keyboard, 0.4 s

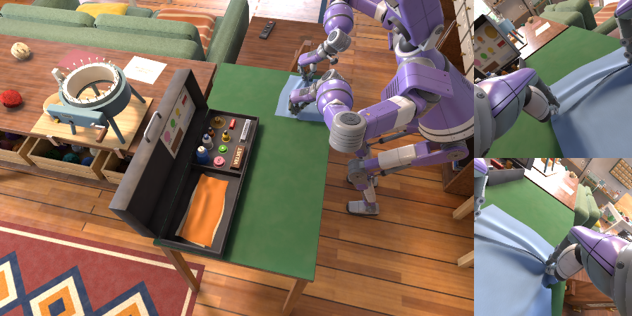R 248 1062 1093, -2 100 -4, -96 -1 26, 0, tips 16 34 124, 21 46 124, 4 43 124, -12 47 121. L 203 1062 919, 0 100 5, 97 1 -26, 0, tips 14 -40 122, 20 -46 124, 4 -44 123, -13 -50 122. Base. Camera 1096, -4 84 54, 100 4 0

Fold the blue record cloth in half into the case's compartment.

L> d4 q1 z24 thumb -5 44 14 index 5 -41 11 middle -2 -29 6 ring 0 -23 1
